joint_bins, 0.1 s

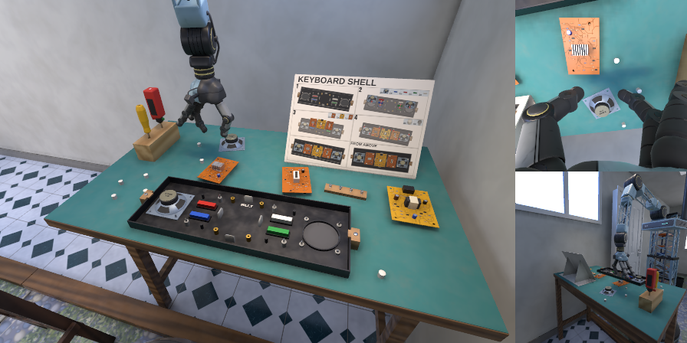R joints -6 69 5 95 -16 16 -67, 695 114 124, 0 0 -100, -1 100 0, 60, tips 0 -43 176, 30 123 159, 0 41 178, -30 120 161. Torso joints 909. Base. Camera 87 -413 523, 69 41 -60, 48 -88 -4

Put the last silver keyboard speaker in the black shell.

129 134 130 113 127 137 125 101 128 128 128 128 128 128 128 128 128 128 127 129 128 128 128 128
